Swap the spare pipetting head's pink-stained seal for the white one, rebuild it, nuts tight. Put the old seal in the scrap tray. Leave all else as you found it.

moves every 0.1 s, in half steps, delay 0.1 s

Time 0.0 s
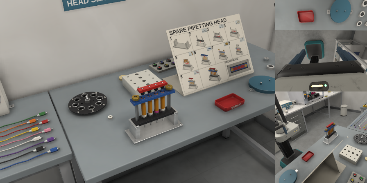C532 R626605461500600500586500552110e633507377

hold
B502500503
B507500512
B514500527
B521501544
R496500500 B527501561
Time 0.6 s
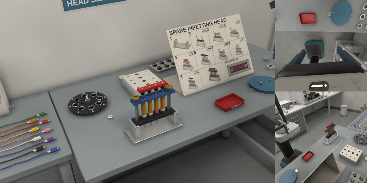C532 R621605463500600500584500554110e631507379

R497500499 B533503576
B538504590
R496502500 B542505600
B545506606
B547507609
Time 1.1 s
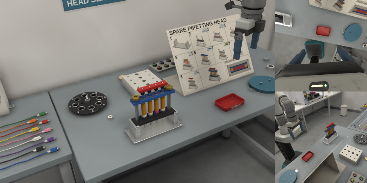C532 R585605470500600500571500570110e614507390

B546508609
B544509607
B542512598
B539515580
R497500499 B532514566
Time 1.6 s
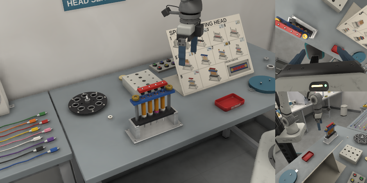C532 R533605466500600500546500589110e586507398

B527516548
B521519528
R499500498 B515519517
B508520504
R504500502
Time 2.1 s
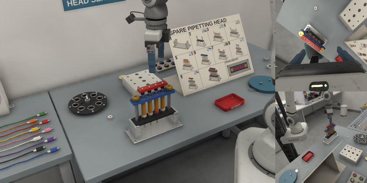C532 R510605458501600500531500595110e571507400

hold
hold
hold
hold
R499480498 B500500500
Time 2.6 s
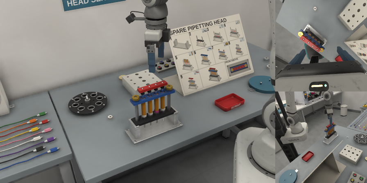C532 R510605459500600500532500595110e570507400

R498464497500498500487
R496466493500486500500
R495484491500472500476
R492496491500462500500
R491498489500460500481
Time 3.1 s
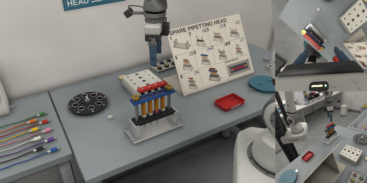C532 R509600458500600500520500598086e571506398

R491500489500462500500
R491500489500462500483
R491500489500462500500
R490498487500462500483
R490500487500462500500
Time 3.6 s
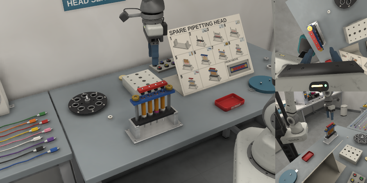C532 R507599455500600500486500599054e571506398

R491500489500462500484
R492504491500464500500
R492508491501468502500
R495524491501480502500
R497532495500492500500
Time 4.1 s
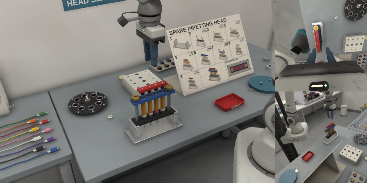C532 R505601453500600500456500590033e571506397

R499526498
hold
hold
hold
hold
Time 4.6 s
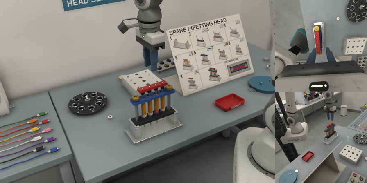C532 R505605452500600500455500589033e569507398

R502518492
R504536483500502500500
R504552479
R503556482500504500500
R502556487
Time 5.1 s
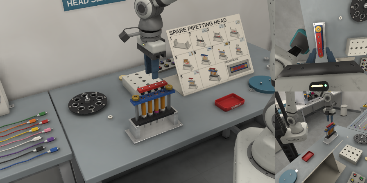C532 R505612449500600500456500590033e568507398

R501548494
R500534500
R500518500
hold
hold
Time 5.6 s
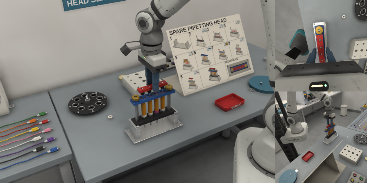C532 R506621448500600500457500590033e565508401

hold
R500500500500500500480
hold
hold
hold
hold
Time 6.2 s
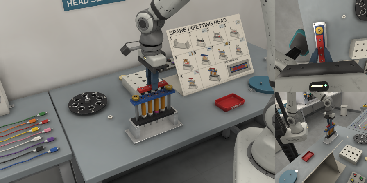C532 R506621448500600500457500590020e564508401

hold
hold
R500500500500500500490
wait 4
R500480500
R497460502
R475452506
R451464512
R422488518
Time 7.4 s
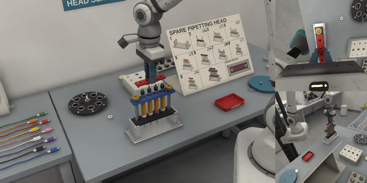C532 R503614449500600500457500590019e566508400

R407512520
R404538519
R411560520
R423576517
R432586516
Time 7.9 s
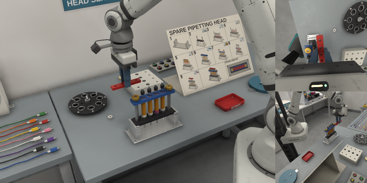C532 R481622453501600500457500590019e549515408

R440592513
R448596511
R460598508
R475598506
R488596503
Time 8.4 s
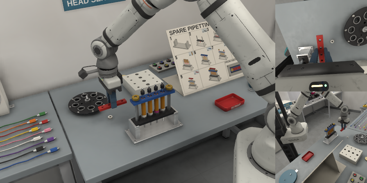C532 R467645455501600500457500590019e531529417

R496594500
R500582500
R500566500
R500540500
R500522500500500500510
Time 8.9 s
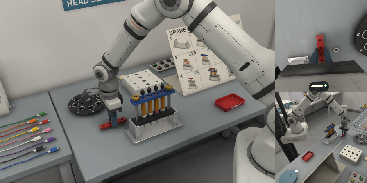C532 R466666456500600500457500590019e522540422

R500506500500500500508
hold
hold
hold
hold
R502476499
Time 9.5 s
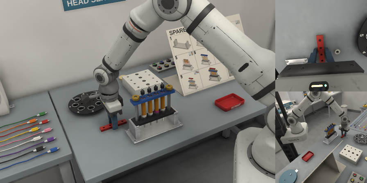C532 R466668456500600500457500590027e521542423

R502450499
R500418500
R501400502
R506390501
R516388499
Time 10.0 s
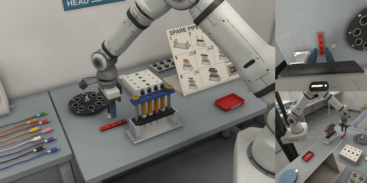C532 R466651456500600500457500590027e526534419

R531392497
R545396496
R560404494
R573414493
R585424492
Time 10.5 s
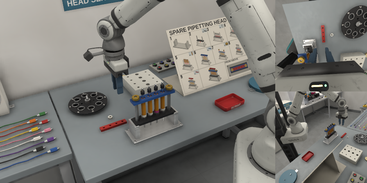C532 R477625455500600500457500590027e542520412

R591436491
R600454490
R607474490
R609494489
R600512490
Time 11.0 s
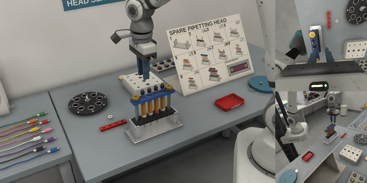C532 R501613453500600500457500590027e562509403

R571534494
R541552498
R516560499
R506556499
R502538499
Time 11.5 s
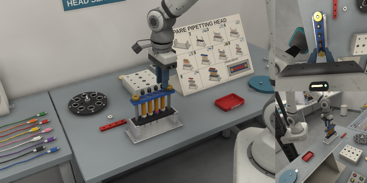C532 R514623452500600500457500590027e568508401

R500522500
hold
hold
hold
R500498500500500500482
hold
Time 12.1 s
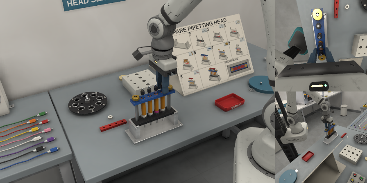C532 R515628452500600500457500590027e566509403

hold
R500500500
hold
R500500500500500500495
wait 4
R500478500
R500454500
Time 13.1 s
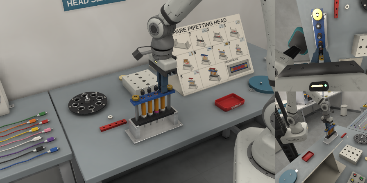C532 R514627452500600500457500590012e566509403

R500422500
R500410504500502500500
R489424528500518500500
R478456556500538500500
R466496582500556500500
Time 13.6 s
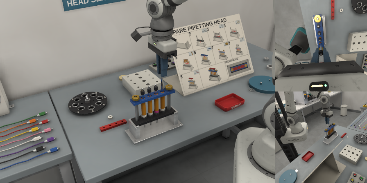C532 R514610454500600500461500592012e572506398

R462520594498566501500
R462532599500570500500
R461534601500570500500
R460534600500570500500
R460532600500570500500
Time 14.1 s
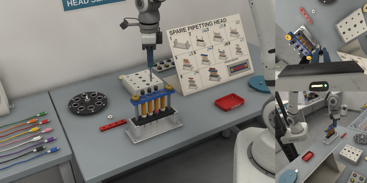C532 R504614476501600499515501599012e559514415

R462532599500570500500
R462532599502570499500
R460534600503570501500
R461534597501570502500
R466536587501562502500
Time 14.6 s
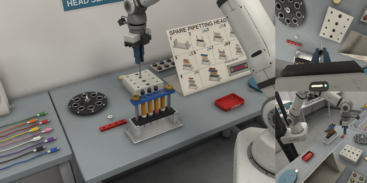C532 R494622501501600499569500572012e547529434

R473538571500550500500
R483538541500530500500
R493536516
R499526503
R502516499
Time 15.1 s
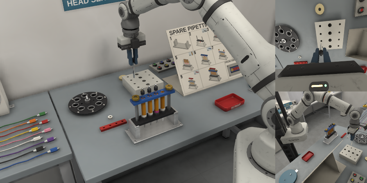C532 R488632516500600498590501543012e540543446

R499508498
hold
hold
hold
R500500500
R501504502
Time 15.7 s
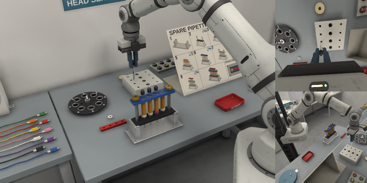C532 R488634515500600498590501543012e540544446

R501508502
R501510502
R500510500
R501510502
R501510502
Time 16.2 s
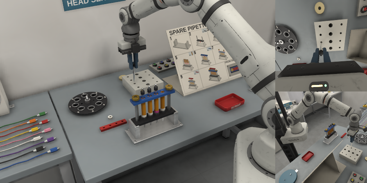C532 R488636516500600498590501543012e540544447

R501510502
R501510502
R500508500
R500508500
R500506500
